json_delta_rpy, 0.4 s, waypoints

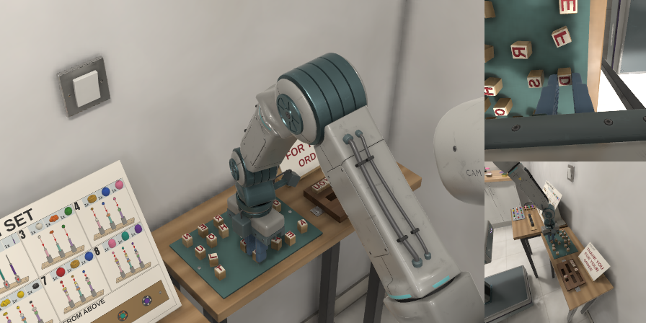R 551 -79 27, -1 1 -100, -100 -2 1, 16. Base. Camera -171 533 1056, 59 -48 -64, -65 -76 -3

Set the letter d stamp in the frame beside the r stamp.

{"arm": {"position": {"x": 0.0, "y": -0.7, "z": 16.4}, "grip": 0.00}}
